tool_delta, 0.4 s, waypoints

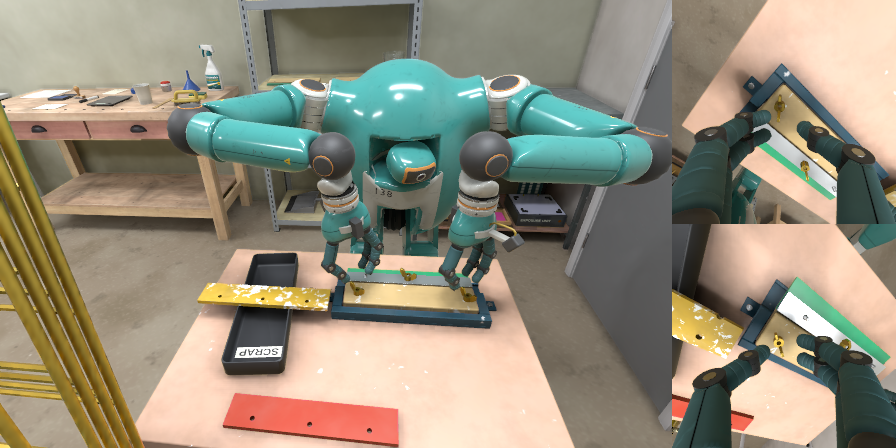R 19 443 536, 14 99 3, 85 -14 51, 29, tips 0 -24 146, 12 22 147, -12 22 146. L 214 445 508, 2 100 2, -83 2 -56, 28, tips 0 23 145, 12 -22 146, -12 -22 146. Base. Camera 525, -2 53 85, 100 4 0

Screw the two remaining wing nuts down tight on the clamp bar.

R492492506513507475499t500501500i500500500m500500500 L509497506501501503501t500500500i500500500m500499500 B500500500
